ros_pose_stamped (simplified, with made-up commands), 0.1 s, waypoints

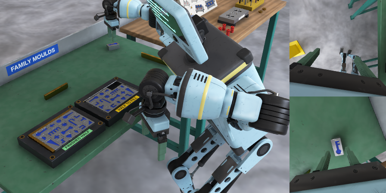R 223 -830 76, 0 0 -100, 11 -99 0, 48. L 443 316 275, 0 0 -100, 0 -100 0, 110. Base. Camera 758 1038 997, -30 -76 -57, -93 37 0
right_pose: {position: {x: 0.2232, y: -0.8304, z: 0.0760}, orientation: {x: 0.998, y: 0.057, z: 0.001, w: 0.002}}
right_gripper: {position: 0.0484}
left_pose: {position: {x: 0.4431, y: 0.3159, z: 0.2751}, orientation: {x: 1.000, y: 0.001, z: 0.001, w: 0.000}}
left_gripper: {position: 0.1100}
base: {forward: 0.0000, left: 0.0000, turn_left: 0.000}

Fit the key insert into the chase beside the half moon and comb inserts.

right_pose: {position: {x: 0.2185, y: -0.8285, z: 0.0510}, orientation: {x: 0.998, y: 0.061, z: 0.000, w: 0.000}}
left_pose: {position: {x: 0.4432, y: 0.3156, z: 0.2751}, orientation: {x: 1.000, y: 0.001, z: 0.001, w: 0.000}}
base: {forward: 0.0005, left: -0.0008, turn_left: 0.001}
